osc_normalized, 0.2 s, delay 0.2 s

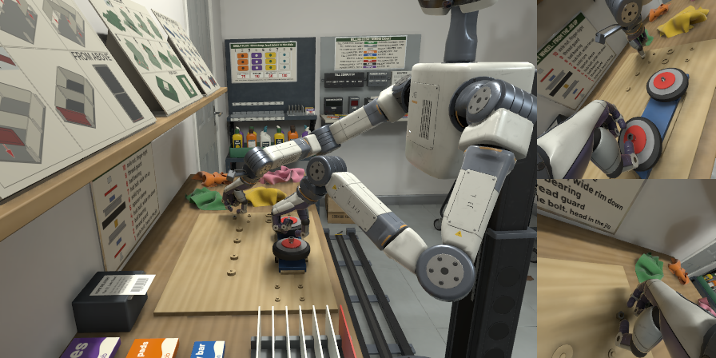R 639 -241 32, 0 1 -100, 72 -69 -1, 12, tips 17 27 106, 17 66 108, 7 43 74, -10 40 66, -21 39 60. L 476 67 87, 0 0 -100, -83 55 0, 12, tips 17 -27 106, 18 -65 108, 6 -43 74, -10 -40 66, -22 -39 59. Base. Camera 550 966 522, -2 -96 -29, -100 3 -2

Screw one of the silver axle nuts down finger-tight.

[0.000, 0.000, -0.062, 0.001, 0.000, -0.006, 0.78, 0.000, 0.017, -0.001, -0.002, -0.014, 0.000, 0.000, 0.000, 0.000, 0.000, 0.000, 0.000, 0.000, 0.000, 0.000, 0.001, 0.001, -0.024, 0.000, 0.000, 0.000, 0.89, 0.000, -0.016, -0.001, 0.000, 0.018, -0.001, 0.000, 0.000, 0.000, 0.000, 0.000, 0.000, 0.000, 0.000, 0.000, 0.000, 0.000, 0.000]
